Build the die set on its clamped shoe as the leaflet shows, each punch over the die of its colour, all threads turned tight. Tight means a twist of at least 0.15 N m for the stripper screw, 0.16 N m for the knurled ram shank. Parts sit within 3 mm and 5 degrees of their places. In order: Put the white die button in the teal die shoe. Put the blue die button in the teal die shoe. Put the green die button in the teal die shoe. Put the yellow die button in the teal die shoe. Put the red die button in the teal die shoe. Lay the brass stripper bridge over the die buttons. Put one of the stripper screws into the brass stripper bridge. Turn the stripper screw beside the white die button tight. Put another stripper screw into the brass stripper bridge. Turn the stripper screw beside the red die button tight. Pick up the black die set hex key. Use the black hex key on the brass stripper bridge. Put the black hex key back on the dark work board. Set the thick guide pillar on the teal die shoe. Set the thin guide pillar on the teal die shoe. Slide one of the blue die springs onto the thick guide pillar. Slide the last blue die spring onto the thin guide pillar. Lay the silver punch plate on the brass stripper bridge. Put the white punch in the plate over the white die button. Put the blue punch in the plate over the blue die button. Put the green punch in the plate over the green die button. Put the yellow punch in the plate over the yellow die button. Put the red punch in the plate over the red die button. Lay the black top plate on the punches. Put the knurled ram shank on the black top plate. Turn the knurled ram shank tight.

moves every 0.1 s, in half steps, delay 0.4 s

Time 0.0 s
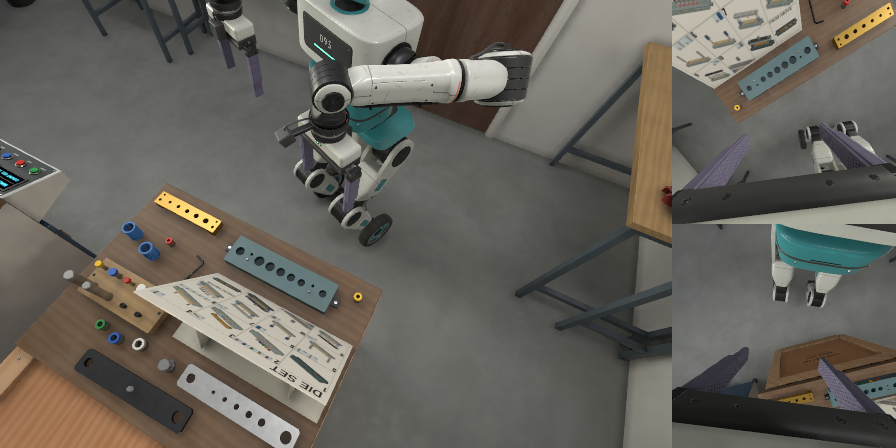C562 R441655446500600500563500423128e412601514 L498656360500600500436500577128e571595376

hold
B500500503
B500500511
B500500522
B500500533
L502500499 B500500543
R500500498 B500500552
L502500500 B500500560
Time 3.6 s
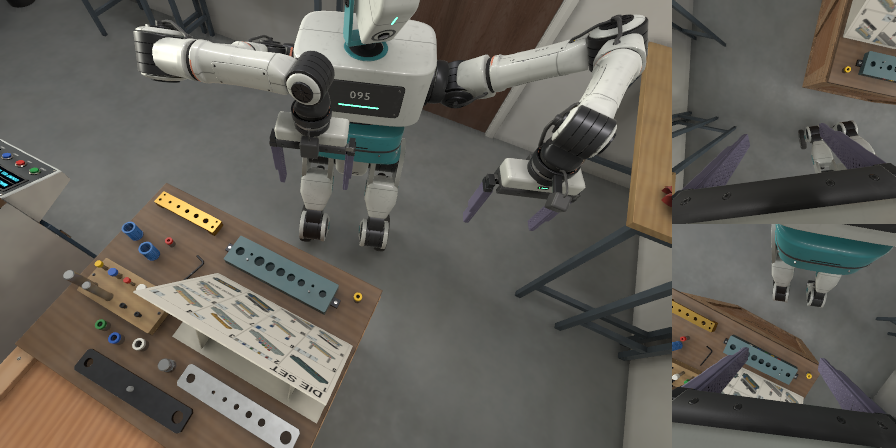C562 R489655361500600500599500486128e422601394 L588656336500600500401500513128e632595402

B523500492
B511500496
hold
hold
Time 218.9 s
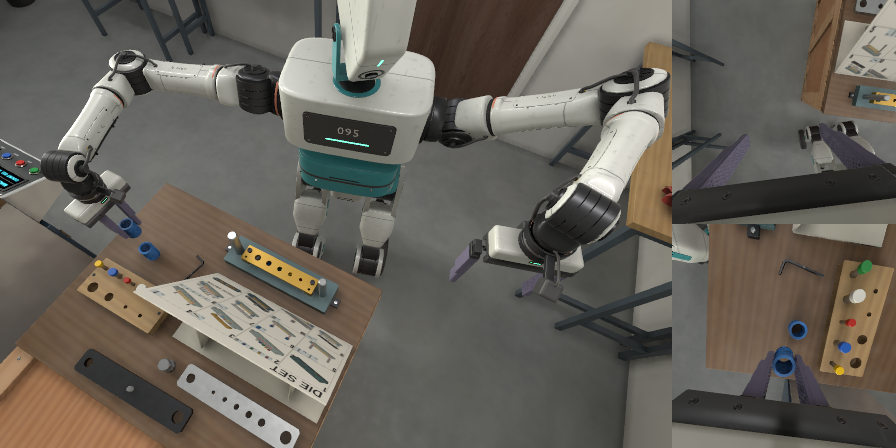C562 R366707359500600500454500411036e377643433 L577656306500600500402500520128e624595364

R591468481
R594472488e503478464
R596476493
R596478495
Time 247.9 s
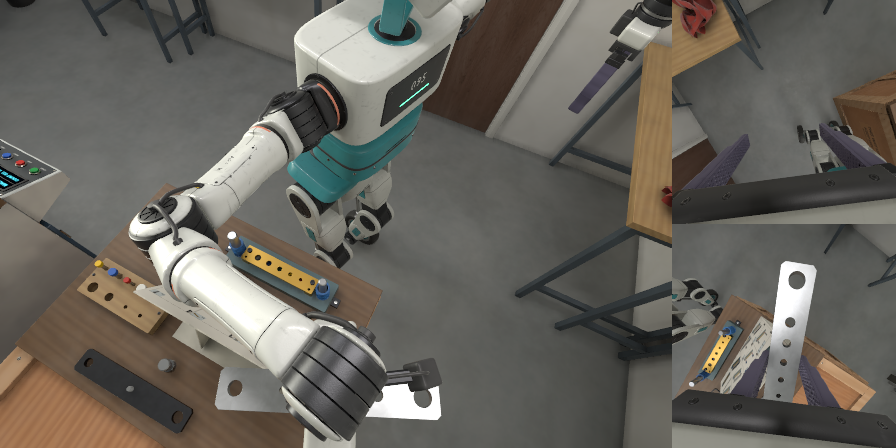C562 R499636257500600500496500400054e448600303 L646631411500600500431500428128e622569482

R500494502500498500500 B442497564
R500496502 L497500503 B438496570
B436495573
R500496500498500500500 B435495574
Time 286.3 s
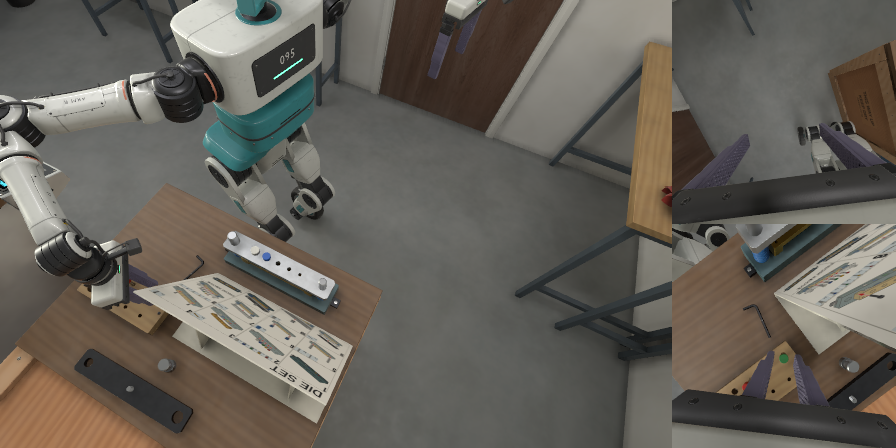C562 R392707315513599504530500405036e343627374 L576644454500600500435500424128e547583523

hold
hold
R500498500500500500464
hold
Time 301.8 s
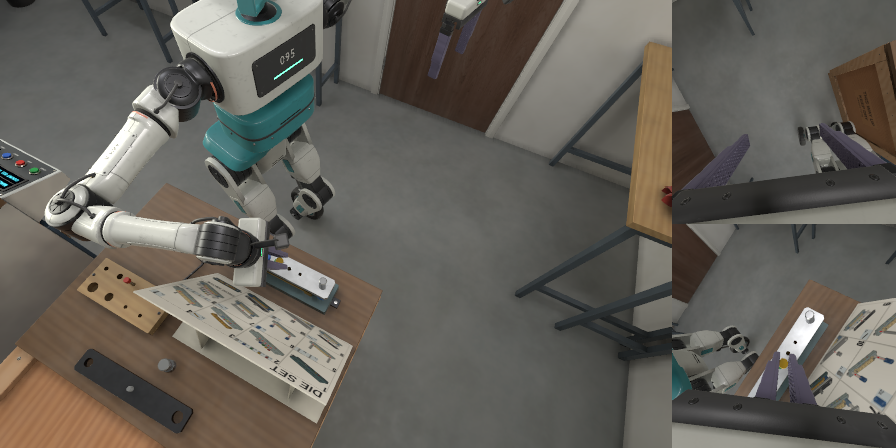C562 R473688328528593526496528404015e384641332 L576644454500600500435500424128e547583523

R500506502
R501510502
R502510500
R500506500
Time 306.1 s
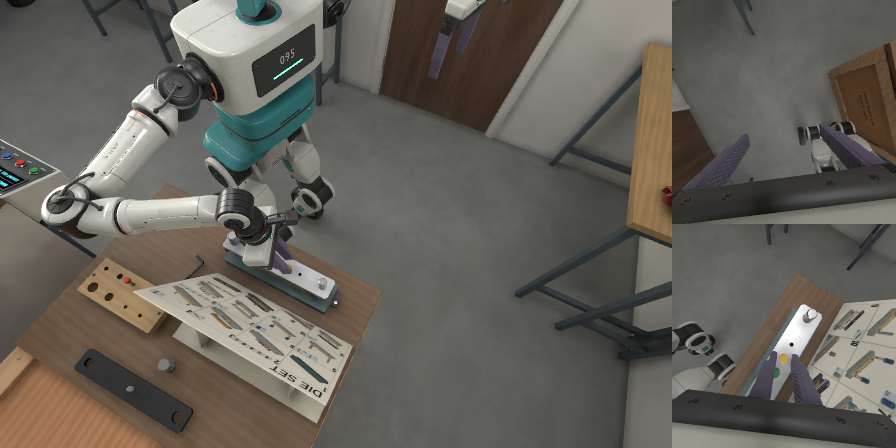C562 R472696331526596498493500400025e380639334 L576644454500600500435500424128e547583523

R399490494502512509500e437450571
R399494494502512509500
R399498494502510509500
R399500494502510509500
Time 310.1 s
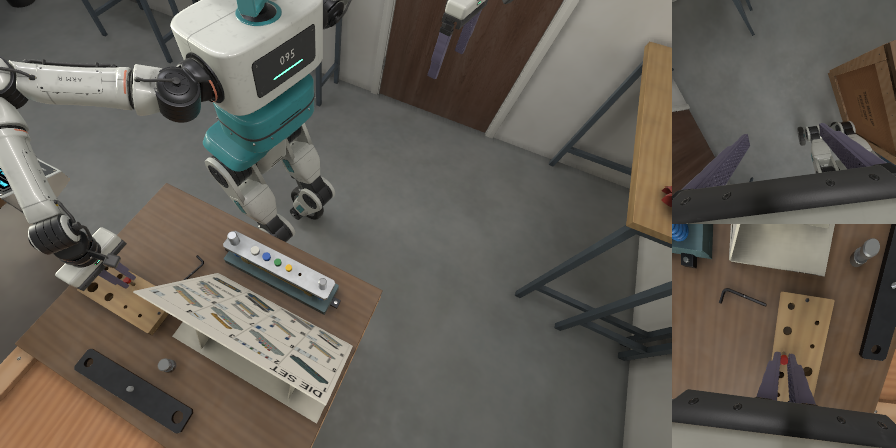C562 R370714325500600500454500411013e342611385 L576644454500600500435500424128e547584523

R506428501
R530442505500500502500
R557462510498500501500
R582482512498500501500
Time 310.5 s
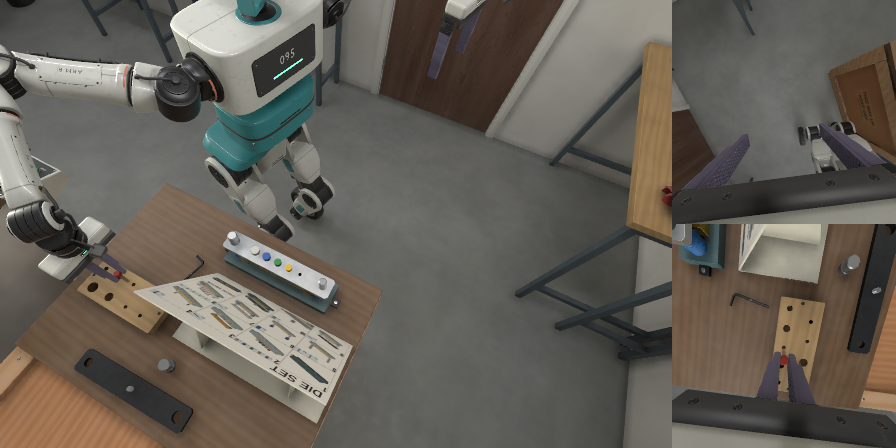C562 R370701325500600500454500411013e342609390 L576644454500600500435500424128e547583523

R596496513496500501500e507500465
R600504514493500502500e509506455
R600504512493500502500e512508443
R600504512496500501500
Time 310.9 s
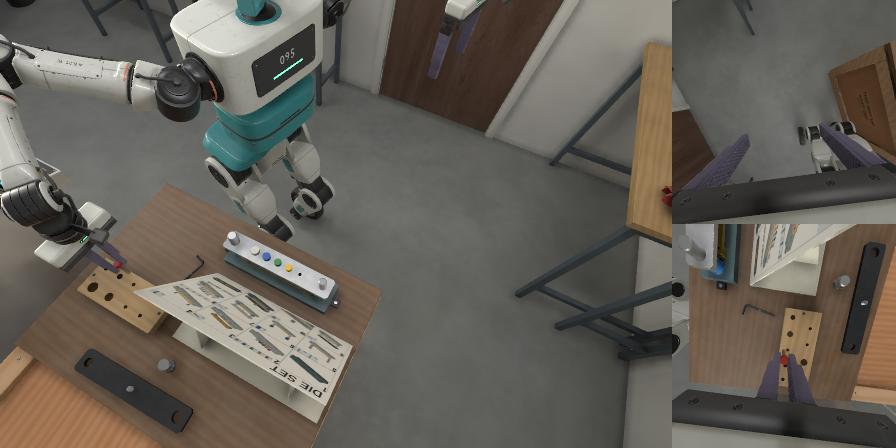C562 R378689326499600499454498411013e343605392 L576644454500600500435500424128e547583523

R600504510494500501500
R600504510493500502500
R600502510493502502500
R601500506493502502500
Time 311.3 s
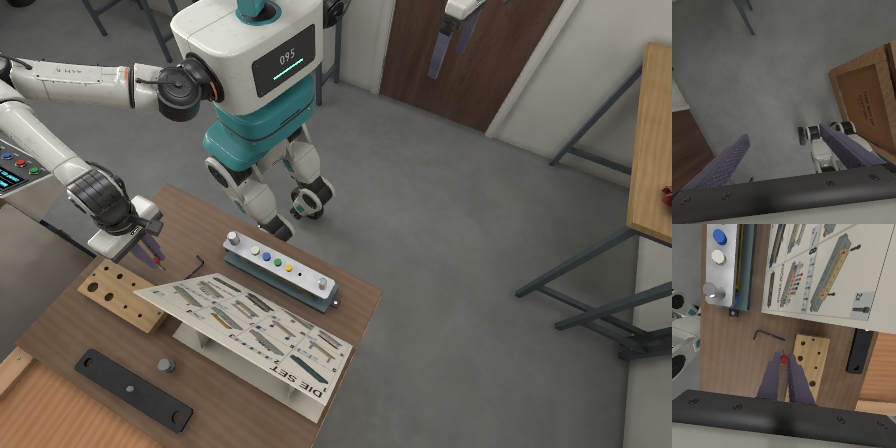C562 R400690329496600494454493411013e345605381 L576644454500600500435500424128e547584523

R602496504493500502500
R602494504493500502500
R602494504493500502500
R602492502493500504500e636612422
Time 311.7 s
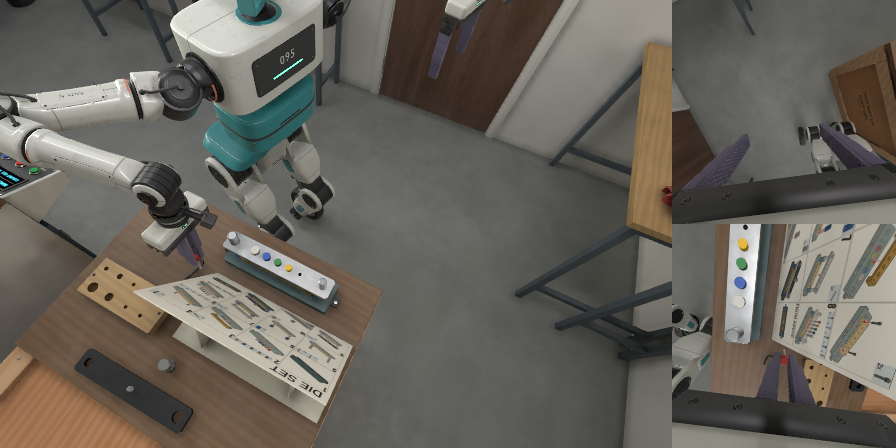C562 R422690331494599489454487412013e353611361 L576644454500600500435500424128e547583523

R603488500493500504500e638558441
R601484500491498504500e624504456
R597482499491498502500e608474469
R596482495494500501500e604468480
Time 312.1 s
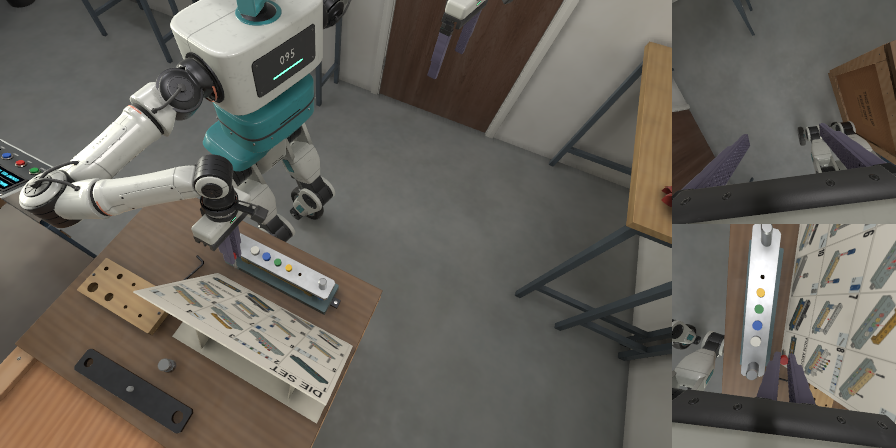C562 R445689332492598484454482413013e374636337 L576644454500600500435500424128e547583523

R596484493494500501500e595472488
R580500493e577474496
R557518495e543482500
R530534497e516492500 Le500500500
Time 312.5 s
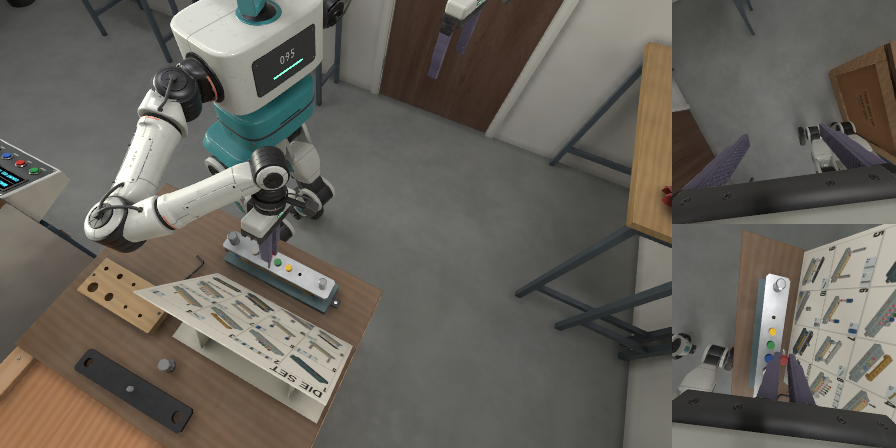C562 R466685331488597478455475414013e402641327 L576644454500600500435500424128e547583523

R509540498e500492500
R500528500500500500500e496498499
hold
hold
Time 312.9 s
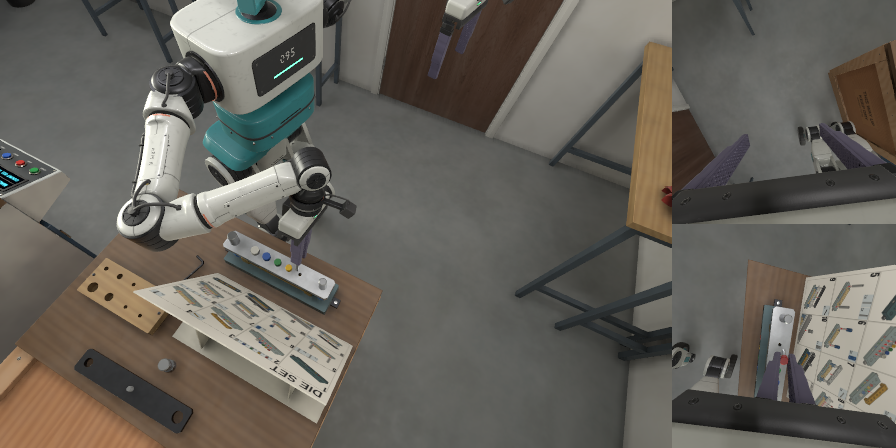C562 R482686330487596476455473415013e419635325 L576644454500600500435500424128e547583523

R498500500
R498502500
R500506500
R502510500e496498499
R502510500e498490500 Le500496500
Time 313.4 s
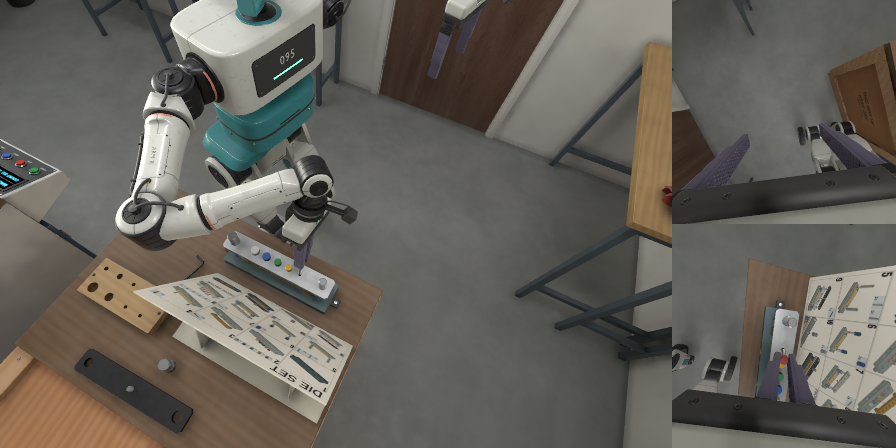C562 R482691330487596476455473415013e419634325 L576644454500600500435500424128e547583523

R502506500e499486498
R500504502
hold
R501500502
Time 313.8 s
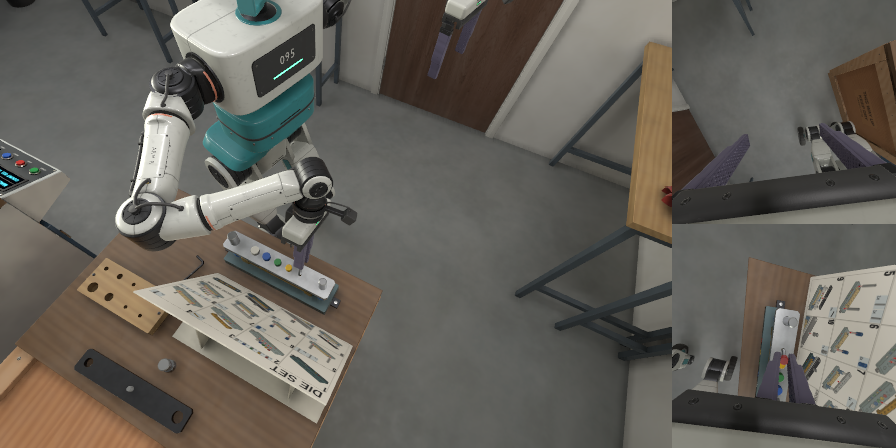C562 R482693330487596476455473415013e419634325 L576644454500600500435500424128e547583523

R501502504502500499500
R498502500514500493500
R496500493528500486500
R493500486533500483500
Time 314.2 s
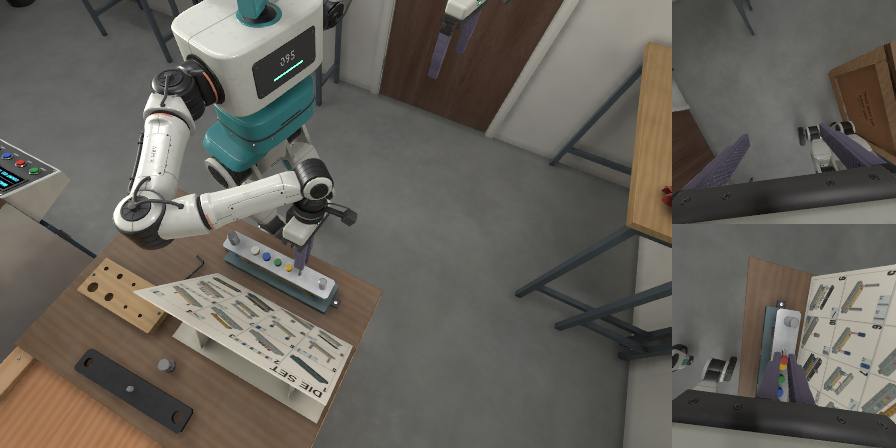C562 R482694330487596476455473415013e419633325 L576644454500600500435500424128e547584523

R493502486530500485500
R496502491519500490500
hold
hold
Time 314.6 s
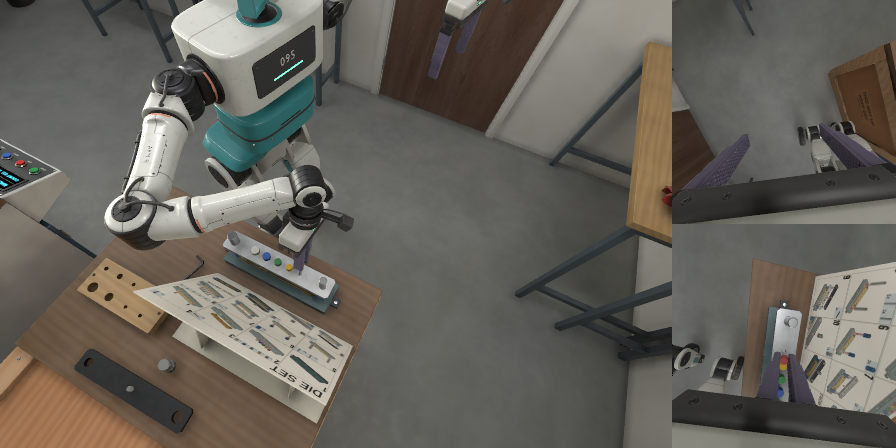C562 R482694329492599486454484413013e413633325 L576644454500600500435500424128e547584523

hold
R499508498
R499520498
R500528498
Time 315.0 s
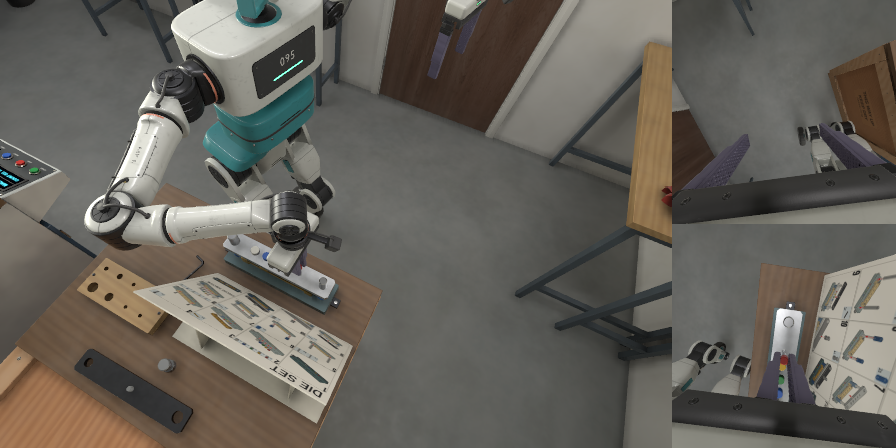C562 R481694327500600501454501411013e406635326 L576644454500600500435500424128e547584523

R500532500
R500528500
R500520500
R500514500
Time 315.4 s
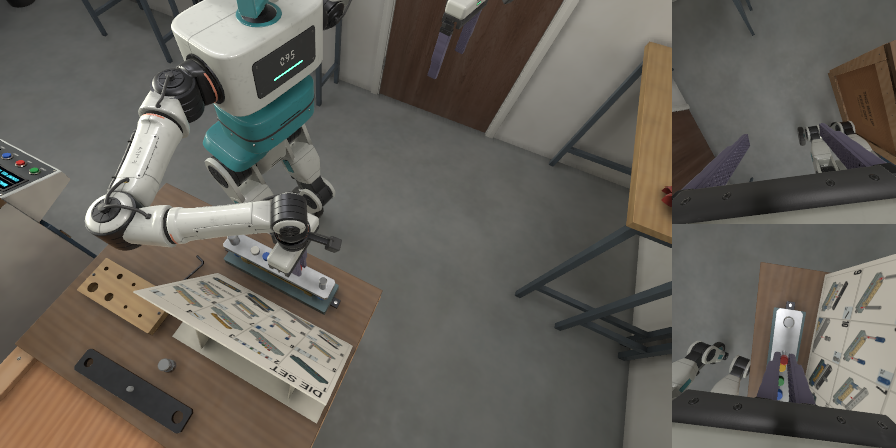C562 R481696327500600501454501411013e406635326 L576644454500600500435500424128e547584523

R500512500
R500512500
R500512500
R500508500
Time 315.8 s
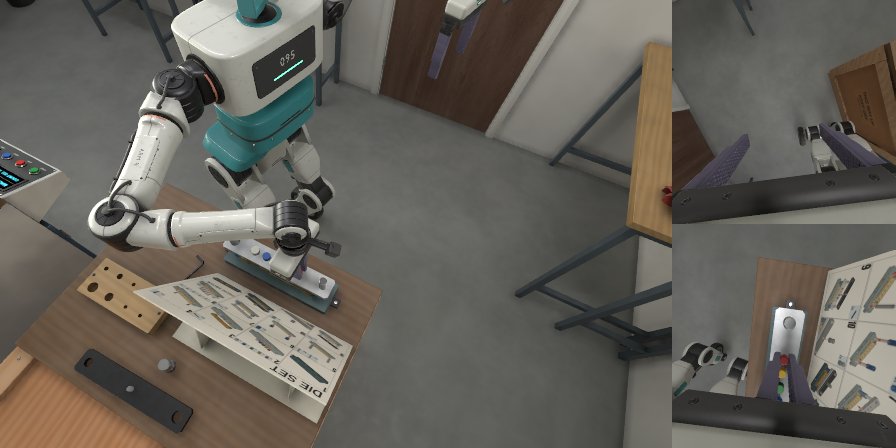C562 R481702327500600501454501411013e406637326 L576644454500600500435500424128e547584523

hold
hold
R500502500500500500510
hold
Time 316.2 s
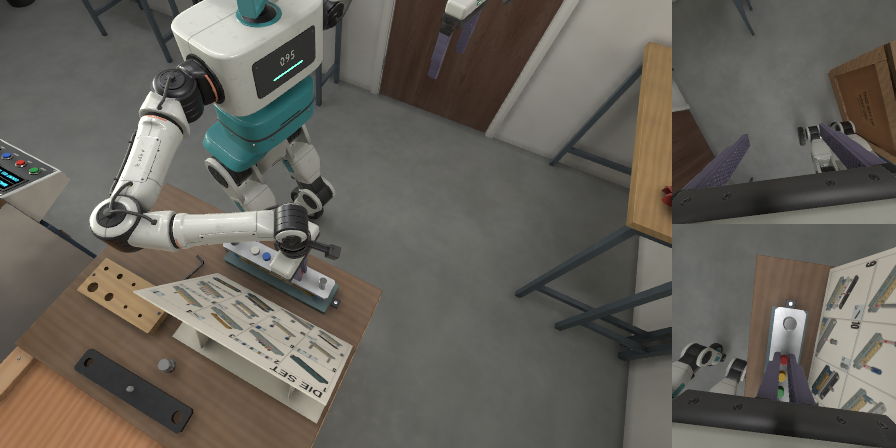C562 R481705327500600501454501411013e406638326 L576644454500600500435500424128e547584523

hold
hold
hold
hold
R498478500
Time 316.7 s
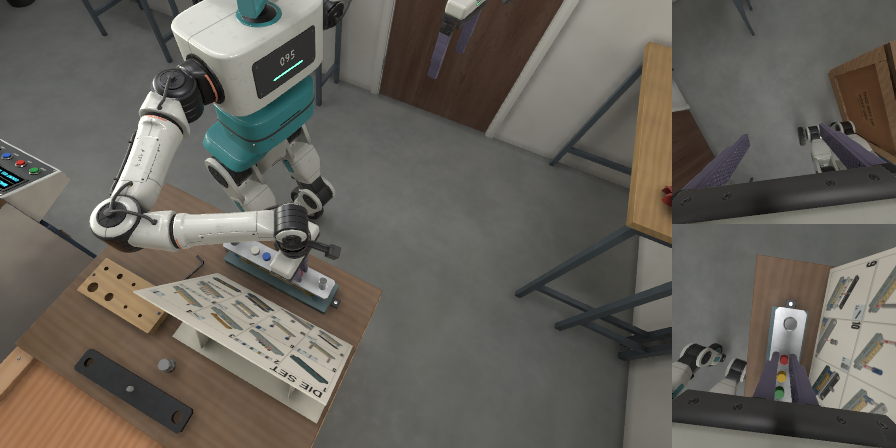C562 R481705327500600500454500411023e406638326 L576644454500600500435500424128e547584523

R497450497
R494420490
R487404485e490464500
R478402474
R468408463500498500540
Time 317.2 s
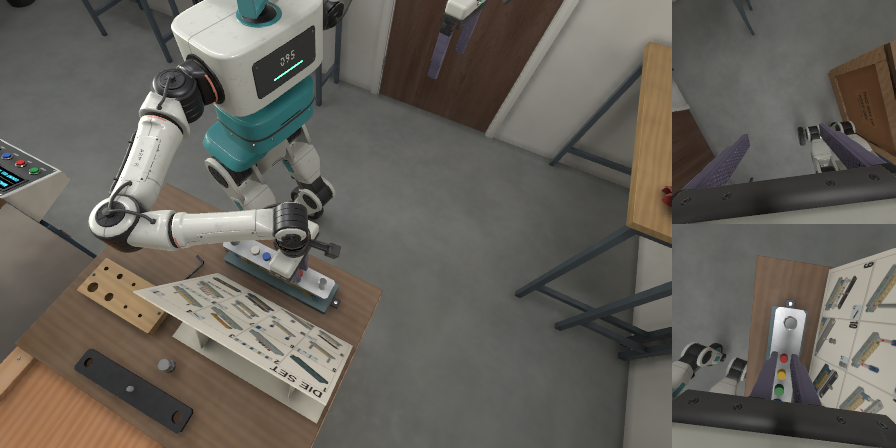C562 R481702327500600501454500411023e406638326 L576644454500600500435500424128e547584523

R459414455500498500540
R453420449500500500540
R446430444500500502540
R439436440500500502525e473474508
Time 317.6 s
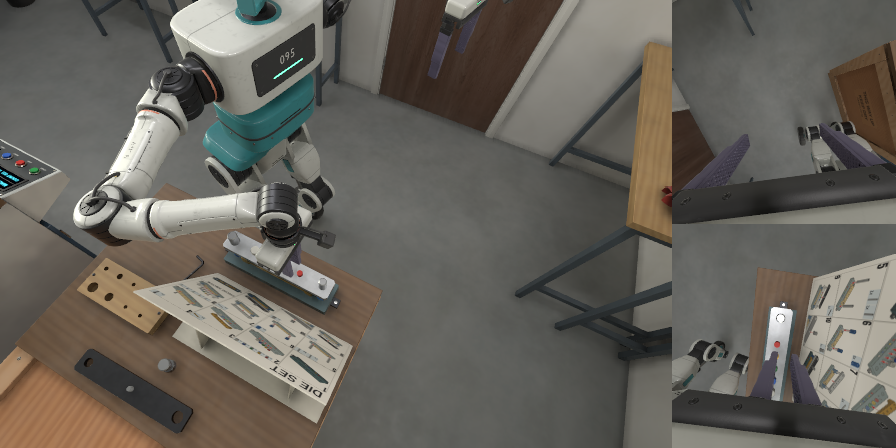C562 R477681323500600500454501411023e404631326 L576644454500600500435500424128e547583523

R435444437e471474509
R431452436e473474510
R427462435e466472514
R423468436e465468516
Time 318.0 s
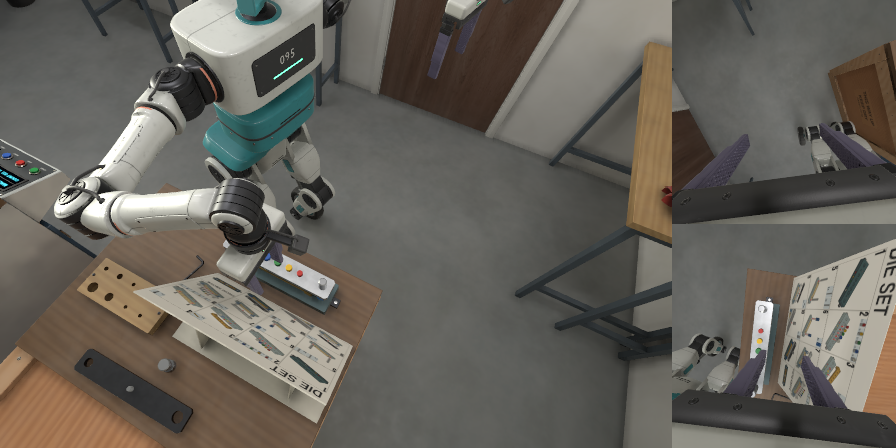C562 R466664311501600501454501411071e399626327 L576644454500600500435500424128e547583523

R419474435e470472515
R417482436e474480514
R412492437500498502500e476490513
R412502439e479496511
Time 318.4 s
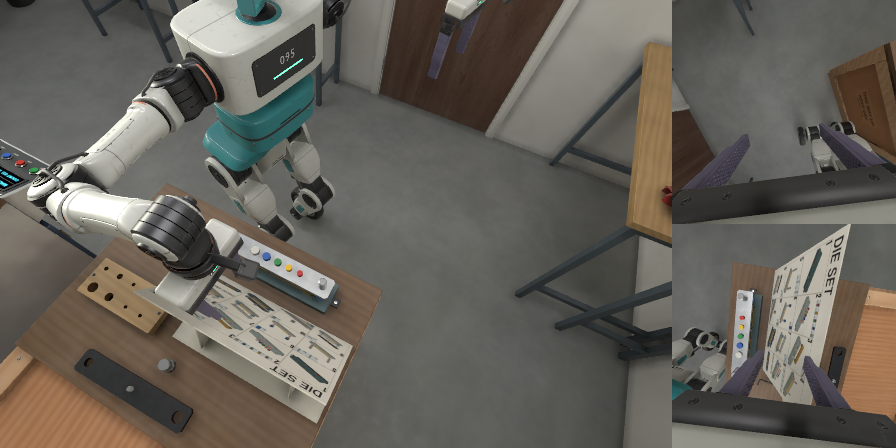C562 R450654297501600501454501411071e392620330 L576644454500600500435500424128e547583523

R411512443
R410522447
R411534452
R414544456
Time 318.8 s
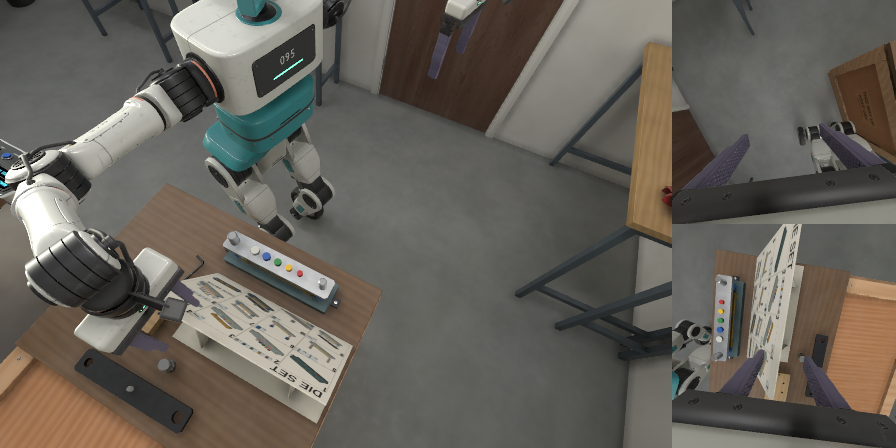C562 R431651283500600501455501411071e386616333 L576644454500600500435500424128e547583523

R419556462498498501500
R424566467
R432576473
R439584479
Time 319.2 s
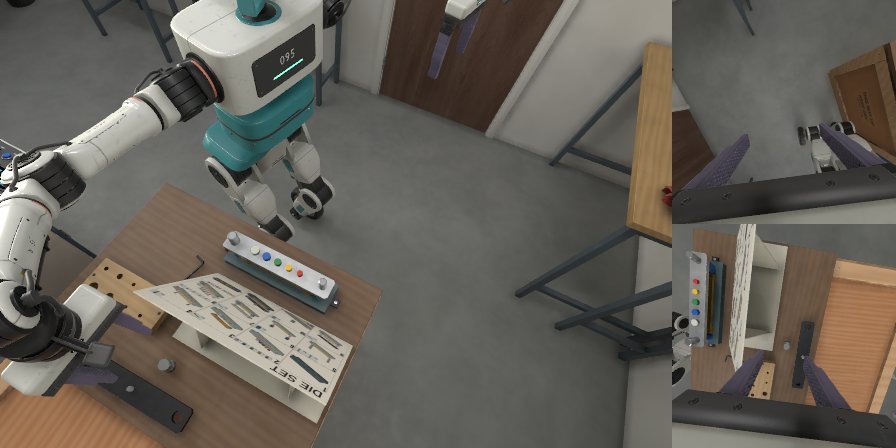C562 R411657272500600501455501411071e382618334 L576644454500600500435500424128e547583523

R448592483
R458596486
R466598488
R473600491
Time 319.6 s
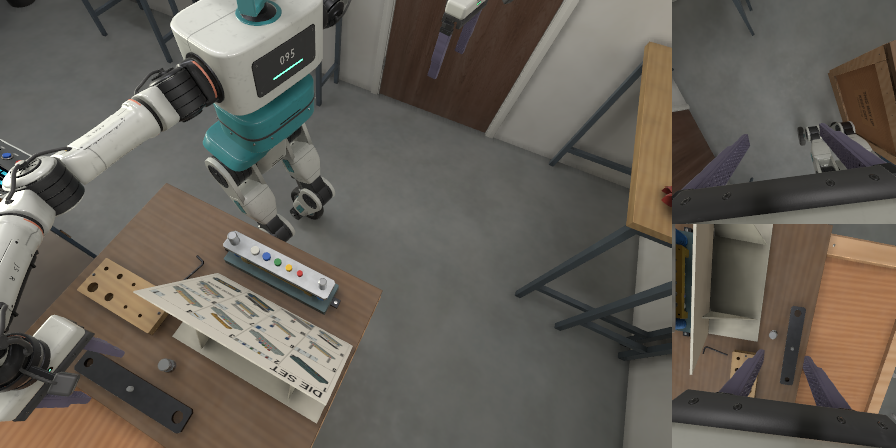C562 R395672266500600501456501410071e378623335 L576644454500600500435500424128e547583523

R481602495
R488598497
R495578497
R499554498
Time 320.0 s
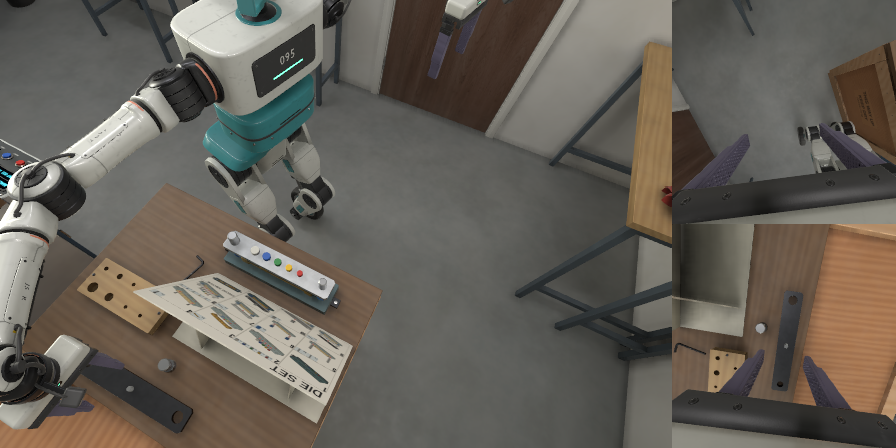C562 R386694263500600501456501410071e375628337 L576644454500600500435500424128e547583523

R500526500
R500508500
hold
hold
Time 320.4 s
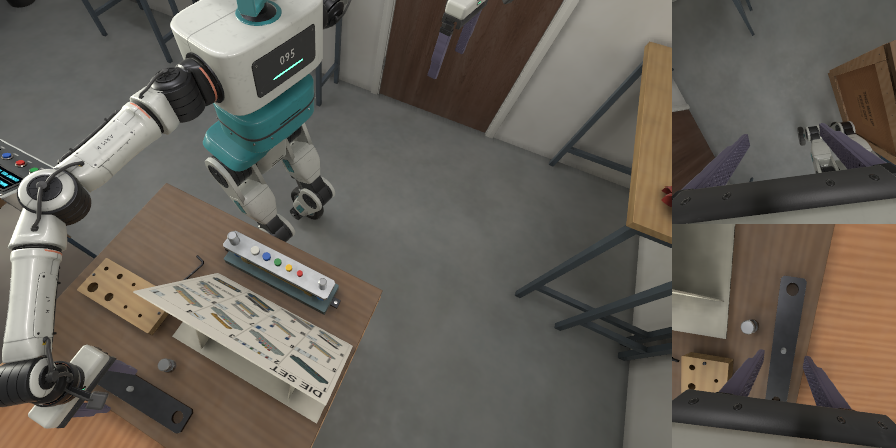C562 R384713262500600501456500410071e376632336 L576644454500600500435500424128e547583523

R500514500
R502530500
R502542500
R501544502
R500538502
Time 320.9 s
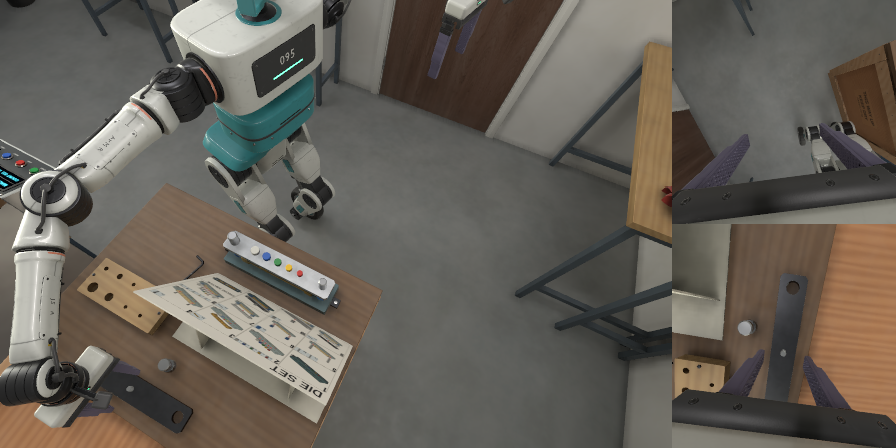C562 R384715262500600500456500410071e377632335 L576644454500600500435500424128e547583523

R500530500
R500518500
hold
hold
